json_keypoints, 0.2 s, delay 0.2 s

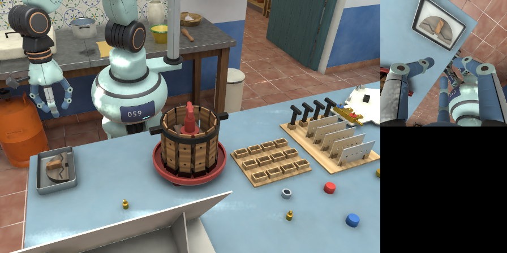R 284 -280 199, 6 0 -100, -100 0 -6, 40, tips 0 -28 147, 24 14 146, -24 14 147. Base. Camera 1129 -180 687, -75 29 -59, 36 93 1
{"arm": {"points": [276.4, -279.6, 318.8, 314.1, -279.8, 201.0, 254.3, -279.9, 197.1], "thumb": [0.0, -28.1, 146.7], "index": [24.0, 14.4, 146.5], "middle": [-24.0, 14.3, 146.5]}, "base": [0.0, 0.0, 0.000]}

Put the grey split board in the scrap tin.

{"arm": {"points": [262.9, -268.2, 345.3, 299.8, -267.6, 227.2, 239.7, -267.6, 223.8], "thumb": [0.0, -28.6, 147.1], "index": [23.9, 14.4, 146.6], "middle": [-24.3, 14.3, 146.6]}, "base": [0.1, 0.0, 0.000]}
